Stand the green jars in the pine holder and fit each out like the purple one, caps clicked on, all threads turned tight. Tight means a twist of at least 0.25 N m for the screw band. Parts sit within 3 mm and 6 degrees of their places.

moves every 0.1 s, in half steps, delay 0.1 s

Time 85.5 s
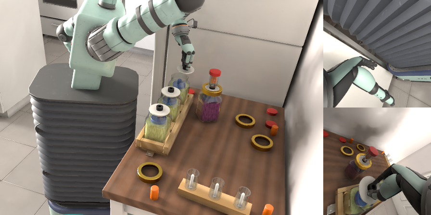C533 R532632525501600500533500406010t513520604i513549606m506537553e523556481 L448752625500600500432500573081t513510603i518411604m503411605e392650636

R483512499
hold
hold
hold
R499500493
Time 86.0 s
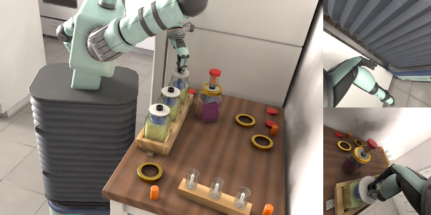C533 R529634525500600500529500404010t513520604i513549606m506537553e525559483 L448752625500600500432500573081t513510603i518411604m503411605e392650636

R498504490
R497514492
R498522495
R498514499
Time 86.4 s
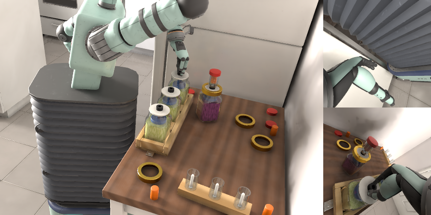C533 R529637524500600500529500404010t513520604i513549606m506537553e526560482 L448752625500600500432500573081t513510603i518411604m503411605e392650636

hold
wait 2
R499498497t501509498i502490497m500501500
Rt500503499i500497499m500501500
R499496497t500499500i500501500m500499500
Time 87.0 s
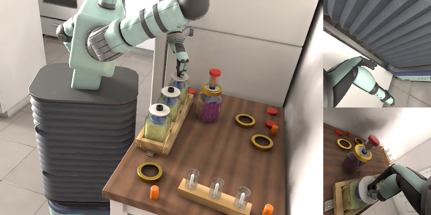C533 R529638524500600500529500404011t513519604i513548606m506537553e527561482 L448752625500600500432500573081t513510603i518411604m503411605e392650636

Rt500499500m500499500
R498494499t500499500i500502500
R498492499t500498500i499502500
R501476498t500495500i499507500m500500501
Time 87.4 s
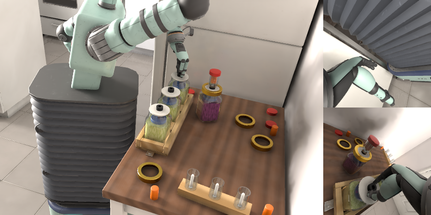C533 R529638524500600500529500404013t512518604i513550606m506537553e527561482 L448752625500600500432500573081t513510603i518411604m503411605e392650636

R507458494t500493500i499513499m500500502
R530444476t500496500i500511499m500500506
R558440455t500499500m500500504
R580448438t500503500m500500505
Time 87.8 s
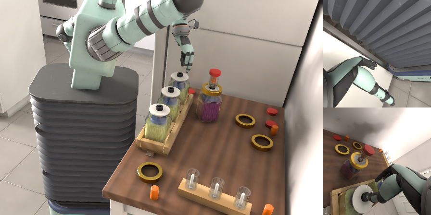C533 R534628520500600501529501404024t512512604i512562605m506536557e522556478 L448752626500600500432500573081t513510603i518411604m503411605e392650636

R592458430t500504500m499500504
R597472428
R600488427m500500502
R598510426i500499500m500500501
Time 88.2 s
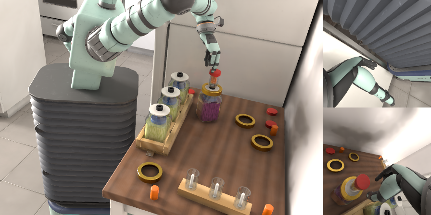C533 R554621505499600501529501404022t512516604i513563605m505536561e514553467 L448752625500600500432500573081t513510603i518411604m503411605e393650636

R593532428m500500501
R583558437
R575580445
R572590447
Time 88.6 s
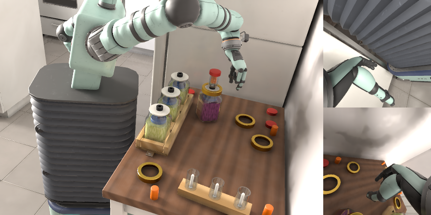C533 R574630491499600501529501404021t512516604i513563605m505536562e518560463 L448752625500600500432500573081t513510603i518411604m503411605e392650636

R569592449
R569592449
R569590449
R560582454
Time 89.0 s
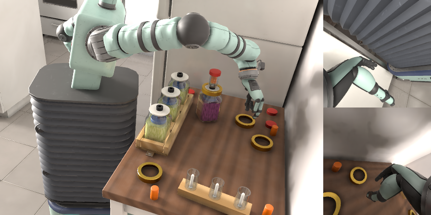C533 R590651479499600501529501404021t512516604i513562605m505536562e526574463 L448752625500600500432500573081t513510603i518411604m503411605e392650636

R551570461
R538552470
R525534482
R512516492
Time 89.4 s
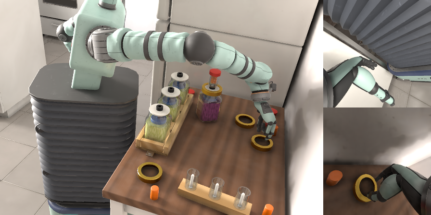C533 R601665471499600501529501404021t512516604i513562605m505536562e532587465 L448752625500600500432500573081t513510603i518411604m503411605e392650636

hold
hold
hold
R498498499
hold
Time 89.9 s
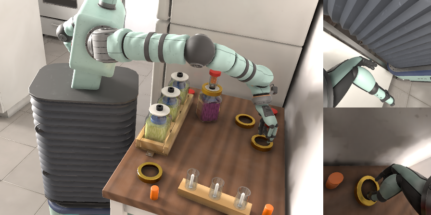C533 R602666471500600500529500404021t512516604i513562605m505536562e533589466 L448752625500600500432500573081t513510603i518411604m503411605e392650636

Rt500499500i500501501m500500501
Rt500494501i501508501m500501509
Rt500485501i501516501m499512529
Rt500478500i501522499m498531540
Rt501479498i504518498m499549533
Ri504512498m500539517
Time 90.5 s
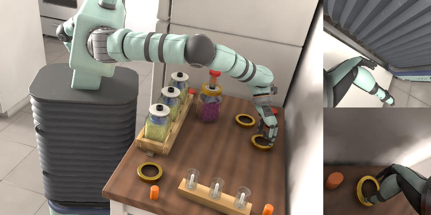C533 R602666471500600500529500404045t512504606i514578606m504545589e533589466 L448752625500600500432500573081t513510603i518411604m503411605e392650636

Rm500528503
hold
hold
hold
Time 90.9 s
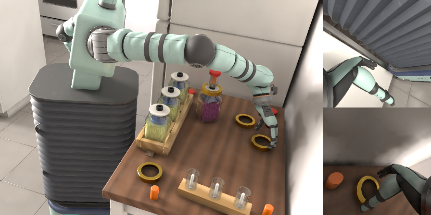C533 R602666471500600500529500404081t513490603i517589604m504587606e533589466 L448752625500600500432500573081t513510603i518411604m503411605e392650636

hold
hold
R497508501
R497520503
R497524503
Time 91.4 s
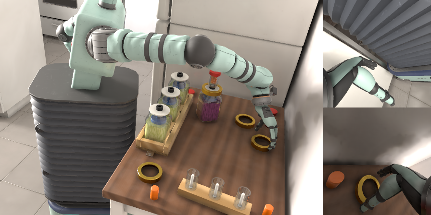C533 R602668471500600500529500404081t513490603i518589604m503589605e533590466 L448752625500600500432500573081t513510603i518411604m503411605e392650636

R497522501
R498512499
hold
hold
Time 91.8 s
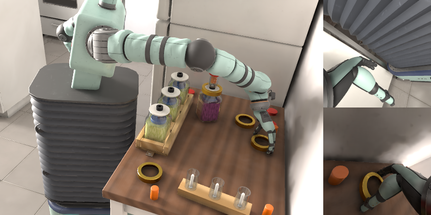C533 R602672471500600500529500404081t513490603i518589604m503589605e534593467 L448752625500600500432500573081t513510603i518411604m503411605e392650636

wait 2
Rt500502501i500494501m500497500
Rt500504501i500492501m500495500
Ri500492501
Rt500505501i500494500m500495500
Ri500495500m500495500
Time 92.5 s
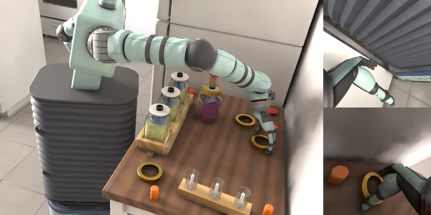C533 R602672471500600500529500404080t513492604i517583605m503586605e534593467 L448752625500600500432500573081t513510603i518411604m503411605e392650636

Rt500499500i501500500m500495500
Rm500495500
Rm500495500
Rt500503501i500496501m500499500
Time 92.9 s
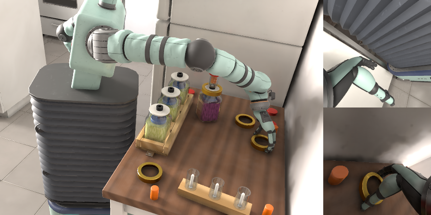C533 R602672471500600500529500404076t513492604i518581605m504580605e534593467 L448752625500600500432500573081t513510603i518411604m503411605e392650636

R497494501t500512503i499491501m500498500
R497478503t500520503i499487501m500496500
R491458505t500520503i499487500m500494500
R476434516t500519503i499486500m500493500
